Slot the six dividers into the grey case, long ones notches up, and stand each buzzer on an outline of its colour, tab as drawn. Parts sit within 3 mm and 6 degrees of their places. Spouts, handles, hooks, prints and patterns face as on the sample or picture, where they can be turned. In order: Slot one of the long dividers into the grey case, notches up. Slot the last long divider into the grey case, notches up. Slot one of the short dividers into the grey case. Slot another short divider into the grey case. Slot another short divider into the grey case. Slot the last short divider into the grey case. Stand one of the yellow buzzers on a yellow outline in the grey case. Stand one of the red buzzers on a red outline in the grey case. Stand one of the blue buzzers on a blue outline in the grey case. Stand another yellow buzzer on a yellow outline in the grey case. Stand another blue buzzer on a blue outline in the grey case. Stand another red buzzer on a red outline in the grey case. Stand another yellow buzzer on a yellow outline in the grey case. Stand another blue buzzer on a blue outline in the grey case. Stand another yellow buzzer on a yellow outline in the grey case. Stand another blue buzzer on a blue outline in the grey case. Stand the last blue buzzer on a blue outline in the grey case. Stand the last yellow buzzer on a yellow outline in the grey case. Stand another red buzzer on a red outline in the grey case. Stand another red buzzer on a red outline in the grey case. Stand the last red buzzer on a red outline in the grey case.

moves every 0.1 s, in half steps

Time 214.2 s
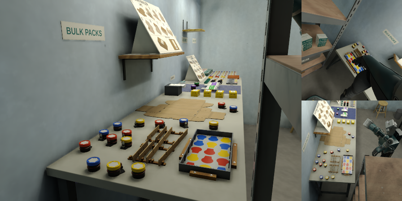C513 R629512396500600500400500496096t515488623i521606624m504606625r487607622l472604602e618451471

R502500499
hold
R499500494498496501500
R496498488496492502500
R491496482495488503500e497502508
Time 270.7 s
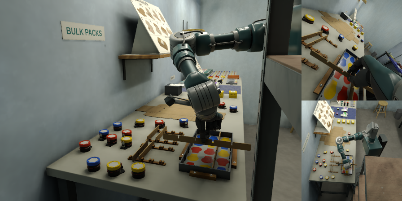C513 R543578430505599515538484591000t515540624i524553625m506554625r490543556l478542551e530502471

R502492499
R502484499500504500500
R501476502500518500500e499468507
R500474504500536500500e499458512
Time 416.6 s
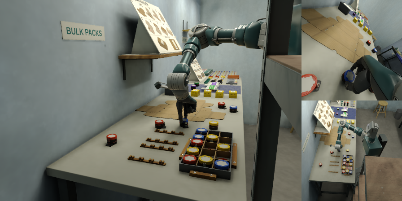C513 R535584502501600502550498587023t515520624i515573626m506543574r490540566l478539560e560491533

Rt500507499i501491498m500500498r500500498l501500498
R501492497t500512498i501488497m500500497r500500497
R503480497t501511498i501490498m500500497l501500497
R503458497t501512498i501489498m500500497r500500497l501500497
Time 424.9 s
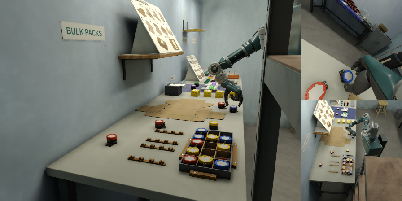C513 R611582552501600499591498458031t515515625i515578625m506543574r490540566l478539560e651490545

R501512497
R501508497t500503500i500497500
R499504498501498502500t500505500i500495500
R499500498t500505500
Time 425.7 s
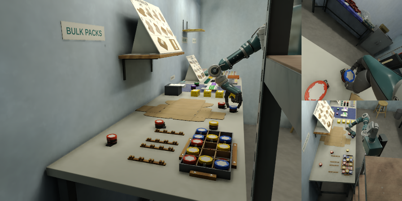C513 R611584552501600499591499459023t515520625i515573626m506543574r490540566l478539560e650490545

R501498497t501511498i502489498m500500497r500500497l501500497
R501492497t501512497i502487497
R499480498t501512498m500500497r500500497
R498458496i501488498m500500497r500500497l501501497e522496490
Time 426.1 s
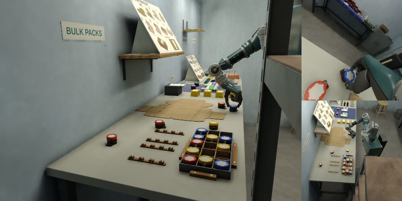C513 R611583552501600499591499459022t515521624i516572625m506543571r490540563l479539557e651489545

R498440490t501511498i501490498m500500497e525500487
R488438474500496500500m500500497r500500497e514490492
R474450452502490499500m500500497r500500497l500500498e492484501
R455472424502484499500m500500497l500500498
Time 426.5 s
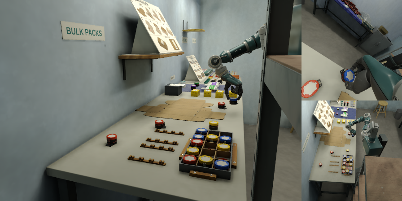C513 R609571548501600500593499462022t515521624i516572625m506543567r490540560l479540554e654487543

R442492401500480500500t501510498m500500497r500501497l500500498
R435500389498478501500
R436500386499478498500i500490498m500501498l500501499
R435500385499478498500
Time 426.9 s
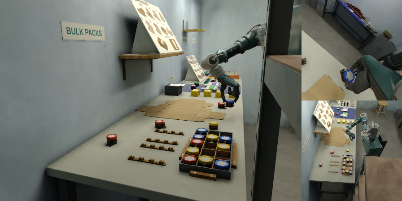C513 R596570526501600500597499477022t515521624i515572625m506544564r490541557l479540552e640490549

R435502385498478501500m500501498r499501499l500501499
R435502385498478501500
R437500384498478501500e349538505
R437500384498478501500e336530486
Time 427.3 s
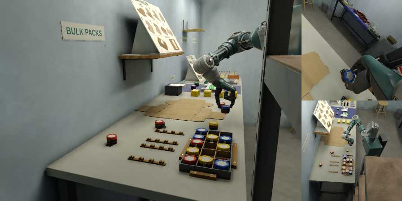C513 R583570502502600500600498493023t515521624i514571625m506545562r490542556l478541551e611499553

R435500385500476500500r500501499l500501500e330530469
R437500384500476500500
R437500384498478501500
R438500387498478501500
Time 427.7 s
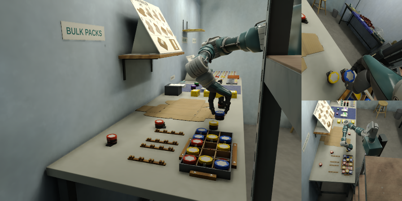C513 R571570481502600501600498508023t515521624i514571625m506545562r490543556l478542551e575506543

R443502394498480501500
R456508412498484501500
R470514439498488501500
R486514469
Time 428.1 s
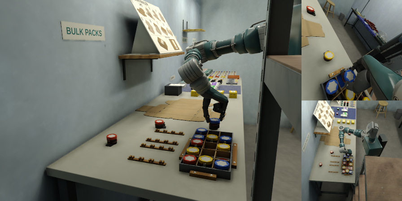C513 R560572460502600501597498522023t515521624i514571625m506545562r490543556l478542551e555511527

R495510489
R501504497501498502500e497496499
Re497494499
R501500497
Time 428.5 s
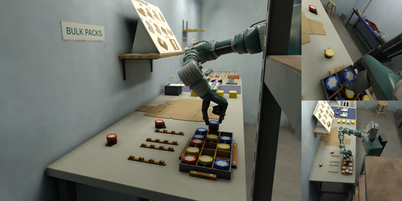C513 R559573459501600501597498524023t515521624i514571625m506545562r490543556l478542551e554511525

hold
hold
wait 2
R504498498
hold
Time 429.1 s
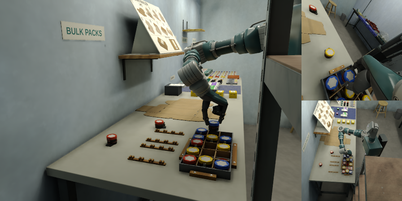C513 R559573459501600501597498524023t515521624i514571625m506545562r490543556l478542551e554511525

hold
hold
R501512497500502500500
R501524497497502499500
R502530499497502499500
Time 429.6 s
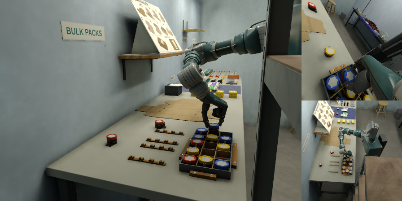C513 R559576459502600500597498523023t515521624i514571625m506545562r490543556l478542551e554513525

R502528499
R504526498
R503522497
R501516497t500510498
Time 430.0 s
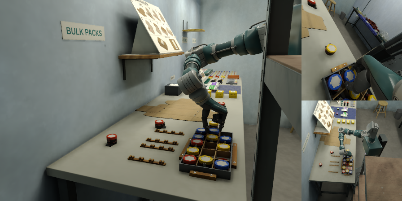C513 R559581459502600500597498522023t515521624i514571625m506545562r490543556l478542551e555515525

R499510498
R502506499
hold
hold
Rt500508499i501493499
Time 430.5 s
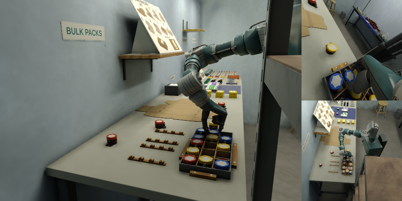C513 R559582459502600500597498522023t515520624i514571625m506545562r490543556l478542551e555516525

Rt500503500i500498500
Rt500499500i500501500
Rt500498500i500501500
R501500497t500498500i500501500
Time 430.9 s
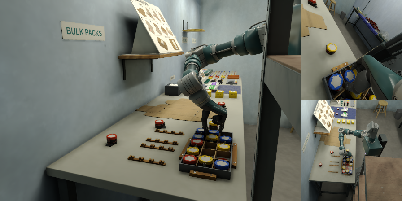C513 R559582459502600500597498522025t515519624i514573625m506545562r490543556l478542551e555516525

R501498497t500497500i500502500
R501492497t500495500i500504500
R502484499t500496500m500500502r500499501l500499501
R504470509t500498500m500499506r500497503l500500503
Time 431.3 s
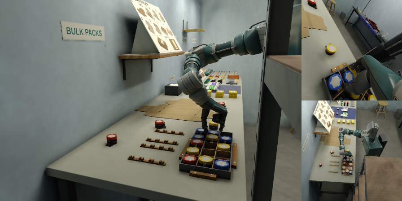C513 R559580459502600500597498522031t515515624i514577625m506544563r490542556l478542551e555515525

R508462523500498500500i501501500r500498506l500499504
R518470554500494500500i501501500m500500506r500499504l501498506
R527484584503490501500m500500506r500500503
R532494604503488501500t500501500m500500505r500501504l500499502
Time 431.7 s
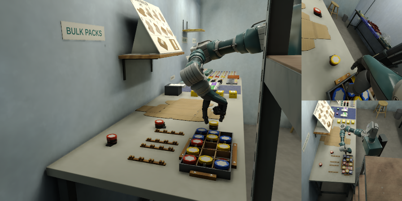C513 R563575473501600500596499527031t515515624i515578625m506544572r490540562l478540557e563510534

R533498606502486499500m500500504l500500502
R527504584502488499500r500501503e575476550
R519508557502492499500r500500502
R511508528
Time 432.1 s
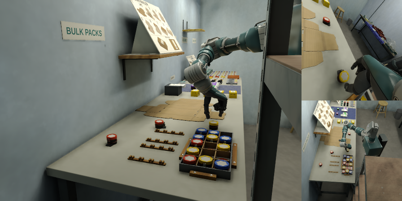C513 R568576489502600501594498534031t515515624i515578625m506544574r490541565l478540559e578506544

R504506509r500499501
R502504499l501499501
hold
hold
hold
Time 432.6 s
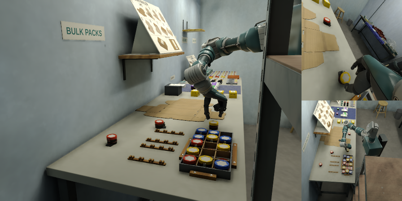C513 R568577490502600501594498534031t515515624i515578625m506544574r490540566l479539560e580506545

R501508497
R501516497
R501520497
R501520497
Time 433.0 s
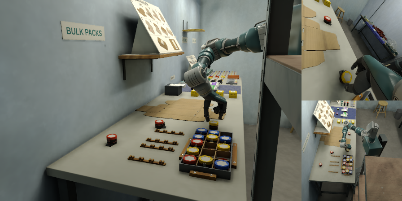C513 R568580490502600501594498534031t515515624i515578625m506544574r490540566l479539560e579507544

R501520497
R502516499
R502512499
R501508497t500503500i500497500
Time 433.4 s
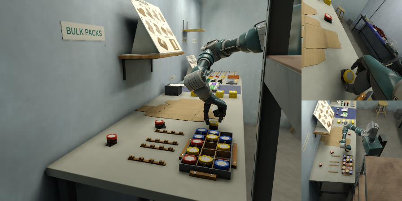C513 R568584490502600501594498534031t515515624i515578625m506544574r490540566l479539560e579509544

R501504497501498502500t500505500i500495500
Ri500495500
Rt500505500i500495500
Rt500504500i500495500
Rt501500500i500499500
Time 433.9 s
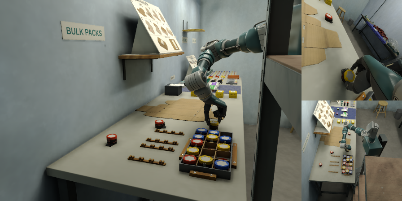C513 R568584490501600501594498535023t515520625i515573626m506544574r490540566l479539560e578509544

Rt501505499i501494499m500500499r500500499l500500499
R501498497t501511498i501489498m500500497r500500497l501500497
R501492497t500513497i501488497
R501482497i501488498m500500497r500500497
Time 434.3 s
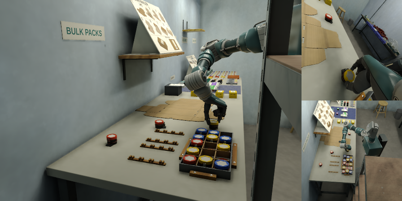C513 R567583490501600501594498535022t515521624i515572625m506544572r490540564l479539557e578509544

R501462497t500511498m500500497r500500497l501500497
R501444493i501489498m500500497
R505440476500498500500m500500497r500500497
R505450452t501510499i501490498m500500497r500500497l500500498
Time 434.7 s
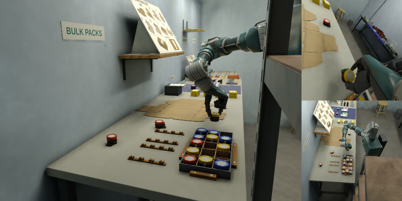C513 R568572487501600501593499536022t515521624i515572625m506544568r490540560l479539555e578506544

R506470421500496500500m500500497l500500498e432504461
R508488396500496500500m500500497r500501497l500501498e406512437
R509498384500494500500
R508502387t501510498m500501497l500501499
